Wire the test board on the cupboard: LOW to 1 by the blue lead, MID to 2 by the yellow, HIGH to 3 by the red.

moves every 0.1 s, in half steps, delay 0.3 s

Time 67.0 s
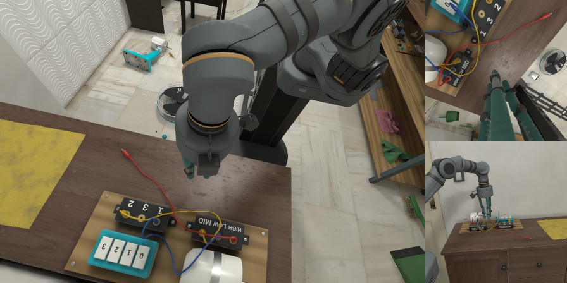C559 R500610294497600504409495541029e554529324

R417522534540466514500
R421530532538468517500
R427536528537466519500
R431542525535466520500
R437550522533466524500
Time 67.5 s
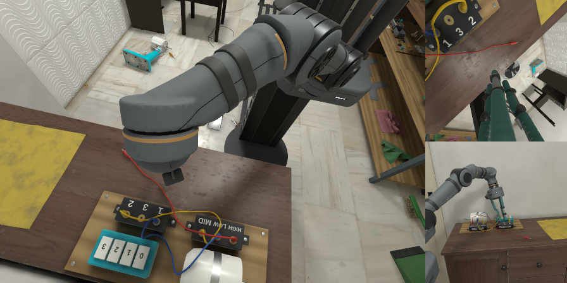C559 R475615305480589540403477502029e535545313

R443556518532468525500
R457560514528472525500e524560479
R465564511520480522500e518560487
R478558509512488513500e500550491
R485548508505496507500e496542495
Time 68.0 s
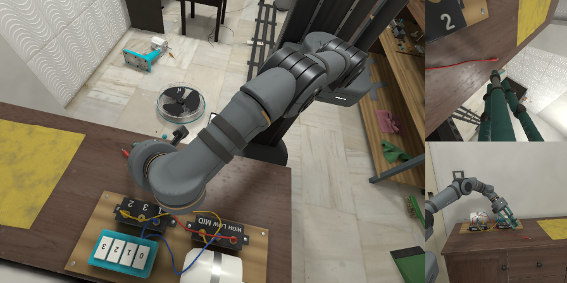C559 R459627311452569554412465468029e536554308

R491532504
R497520501
R500510500
hold
hold
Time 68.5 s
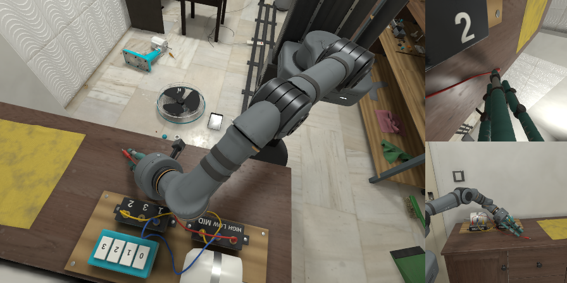C559 R454639313443560556418460459029e537567306

hold
R487500507500500500495
R474502516
R469508522
R469512520498500499500
R477514515
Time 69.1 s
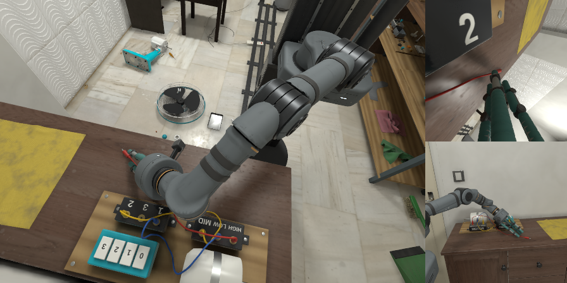C559 R453640314442560556418460459025e535569307

R487514509
R494512504
R499510502
R500512500
hold
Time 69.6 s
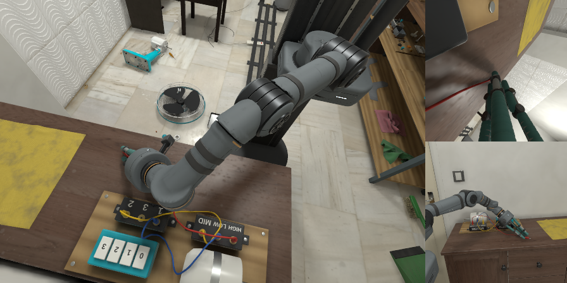C559 R447643318443561556418460459024e530572310

hold
R497510501500500500490
R497510501500500500490
R497510501498500499490
R496510498498498499481
hold
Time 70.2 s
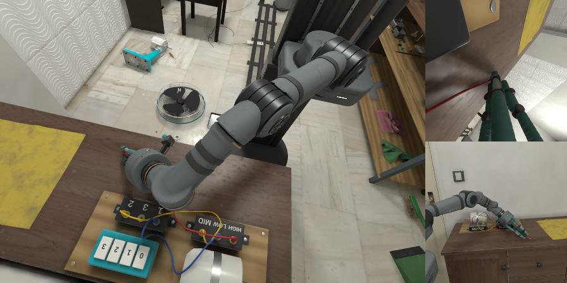C559 R447643319443560556418460459022e530572309

hold
hold
hold
R500498500
R504482502497500496500
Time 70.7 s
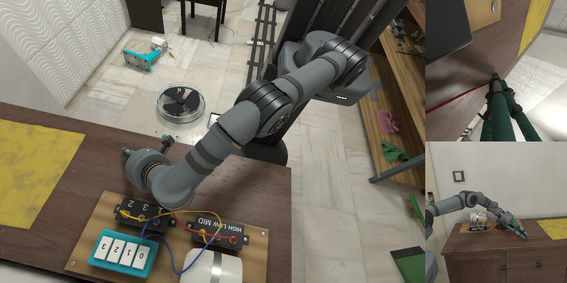C559 R447644319442560555418460458014e530572310

R510460503491502491500
R520446501483508485500
R527442500476514477500
R533444497470520471500
R537446490464524468500
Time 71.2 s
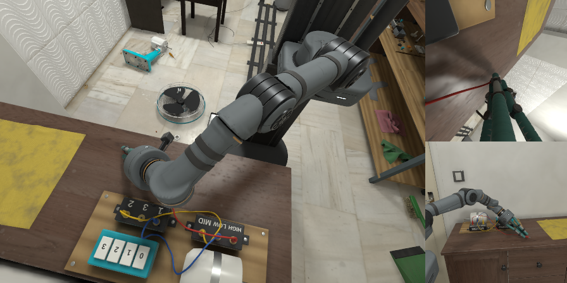C559 R448638319446565553416462461014e531562312

R540452482462526469500
R542458474461526471500
R541464467460526473500e476480539
R539470459458526476500
R535476453457526478500
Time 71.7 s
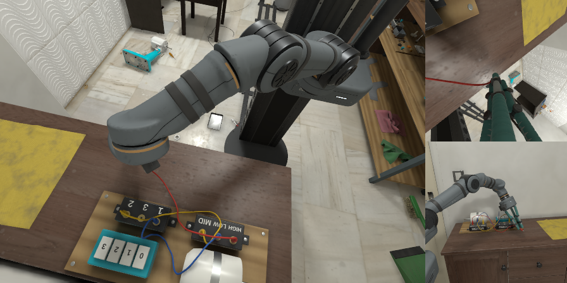C559 R458624316475589537403477489014e524547321

R530480446456526480500
R524486440455524482500
R518490435454524485500
R510496431453526487500
R507502429452526489500
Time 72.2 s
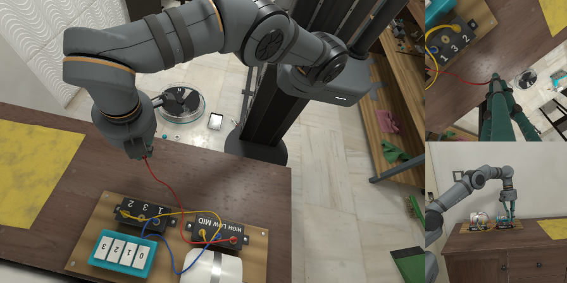C559 R466617305497600507401496515014e520544328

R500508430453526492500
R495512435454524494500e515526514
R493514443459522497500
R491516453467518499500
R491518460478514500500
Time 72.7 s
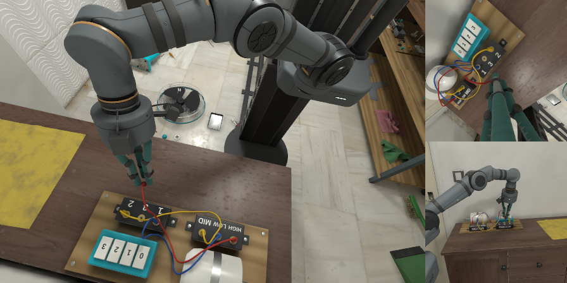C559 R469616287505593464408518535014e521545334

R491518469487508500500
R496514478493504501500
R497508487
hold
hold
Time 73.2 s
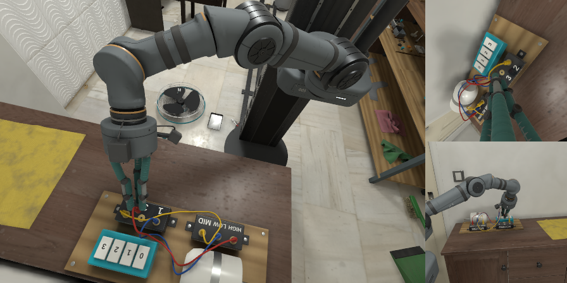C559 R467621274500580440414530541014e523553334

hold
R503510504
R504518505
R505522507501500498500
R504520506
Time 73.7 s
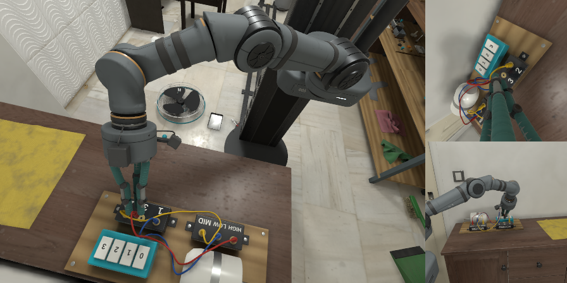C559 R467621273499580440414530541014e523553334

R500514500
R498510495
R496508494
R496508495
R496506495
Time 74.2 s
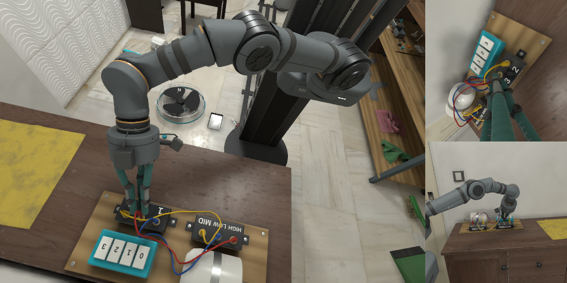C559 R467627274500580440414531541014e523555334

R497506496
R497510496500500500500
R498512499
hold
hold
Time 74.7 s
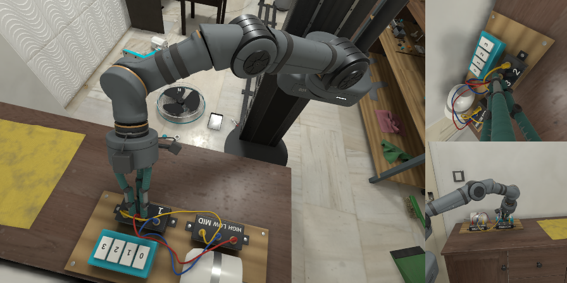C559 R467628273500580440414531541014e522557334

R500500500
R500492500
hold
R498494499
R498500499
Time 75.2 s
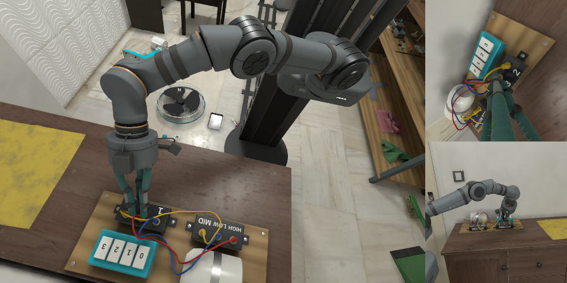C559 R467628272500580440414531541014e522556334

R499506497
R500508500
R500510500
R500512500
R498514499
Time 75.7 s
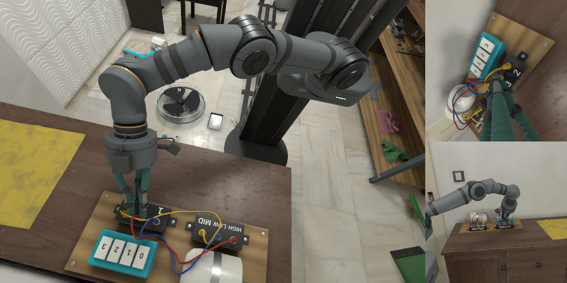C559 R467628272500580440414531541014e522556334

hold
hold
R500502500
R500492500
R500490500
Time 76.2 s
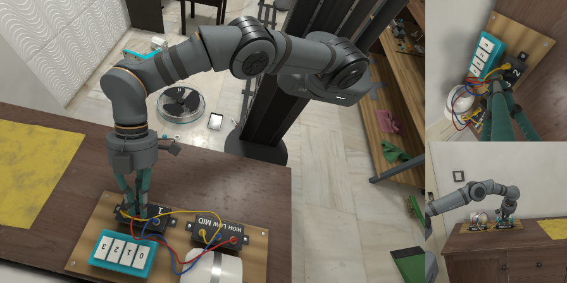C559 R467628272500579439414531541014e522557334

R498492499
R497500501
R498506499
R500508500
R500510500
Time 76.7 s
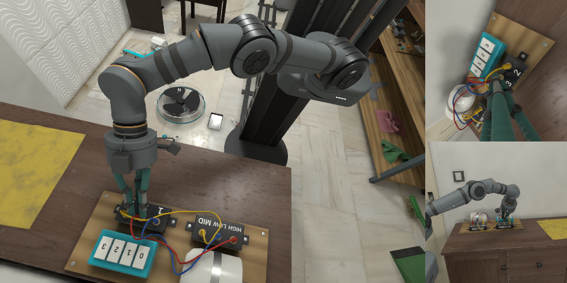C559 R466627272500580440414531541014e522556333

R500514500
R500512500
R500512500
hold
hold
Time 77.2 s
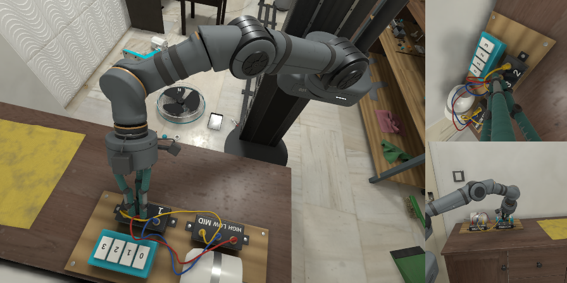C559 R466628272500580439414531541014e522557334

R500502500
R501492503
R502490505
R504492509
R504500506
R503506499
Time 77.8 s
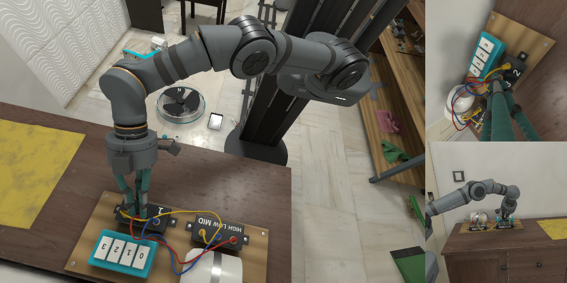C559 R467628273500580440414531541014e522556334

R501510498
R500514500
R500516500
R501520498
hold
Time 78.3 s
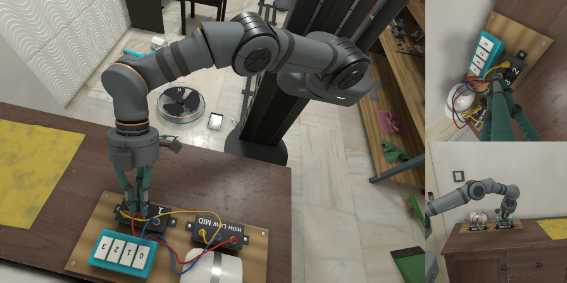C559 R467627274500579439414531541014e522556334

R500520500
hold
hold
R500506500
R500494500
R502496496
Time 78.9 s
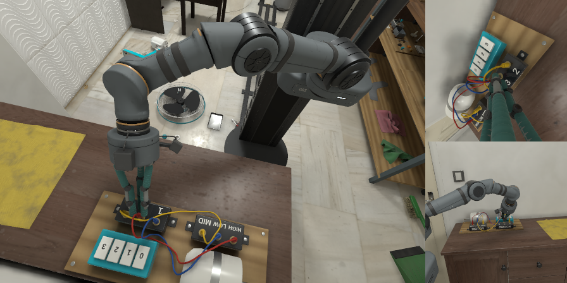C559 R467627273499579438414531541014e522556334

R503500495
R501506494
R500508496
R500510500
R500512500
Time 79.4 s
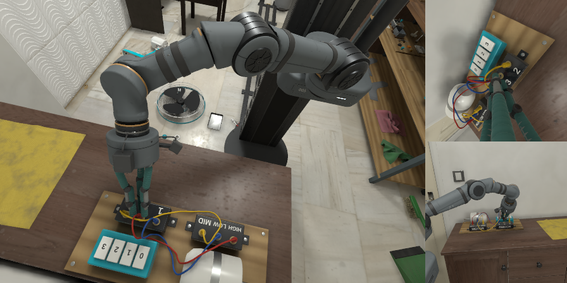C559 R467627273500580440414531541014e523555334

R500516500
R500520500
hold
hold
R499506502
